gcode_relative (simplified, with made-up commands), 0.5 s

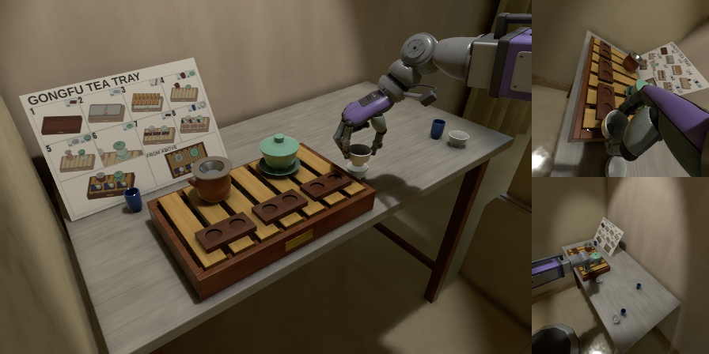R 605 106 140, 0 -1 -100, 60 80 -1, 43, tips 15 15 122, 24 73 123, 6 73 123, -8 28 65, -16 31 56. Base. Camera 202 715 575, 62 -53 -58, -66 -75 -3

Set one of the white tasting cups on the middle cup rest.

G91 G1 X22.1 Y112.9 Z8.2 A0.0 B0.0 C0.0 S28.8
